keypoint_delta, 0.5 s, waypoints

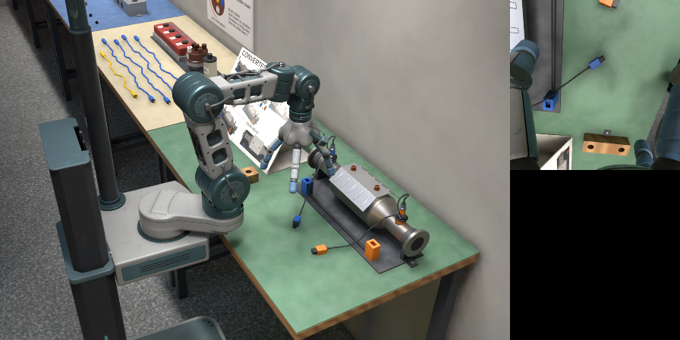R 119 922 1339, 0 100 0, -99 0 16, 160, tips 0 -94 157, 124 0 138, 0 94 158, -124 0 138. Base. Camera 1118, 0 57 82, 100 0 0

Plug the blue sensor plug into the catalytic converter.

R500507500483500503519500496t500515500i500500500m500486500r499500500 B500500500
